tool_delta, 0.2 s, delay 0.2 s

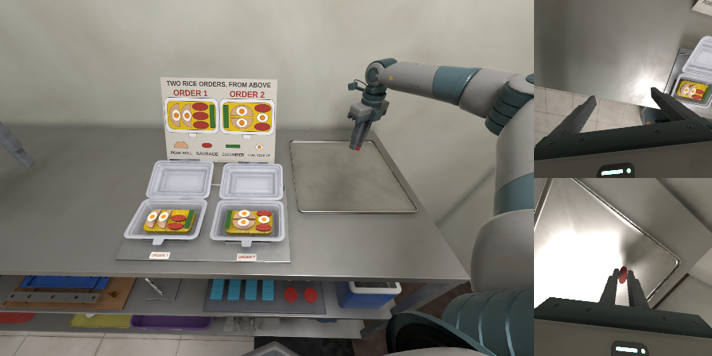R 340 465 667, 0 100 1, 90 0 44, 20. L -595 295 337, 0 100 0, 95 0 33, 128. Base. Head -19 44. Camera 1348, 0 69 72, 100 0 0

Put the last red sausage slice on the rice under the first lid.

R499377473501499476499 L500500500500500500500 B500500500
